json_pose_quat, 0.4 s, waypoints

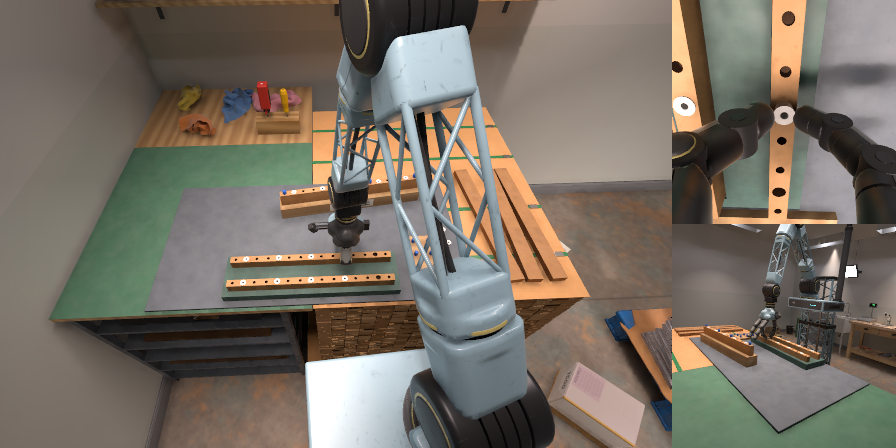R 545 111 87, 0 0 -100, 100 -7 0, 14, tips 0 -20 176, 30 111 168, 0 18 178, -30 110 168. Camera 14 195 939, 60 -7 -80, -11 -99 0
{"arm": {"position": [0.545, 0.111, 0.087], "rotation": [0.001, -0.731, -0.683, -0.002], "gripper": 0.014, "thumb": [0.000, -0.020, 0.176], "index": [0.030, 0.111, 0.168], "middle": [0.000, 0.018, 0.178], "ring": [-0.030, 0.110, 0.168]}}

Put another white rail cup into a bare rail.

{"arm": {"position": [0.544, 0.111, 0.085], "gripper": 0.018, "thumb": [0.000, -0.022, 0.176], "middle": [0.000, 0.021, 0.178], "ring": [-0.030, 0.110, 0.167]}}
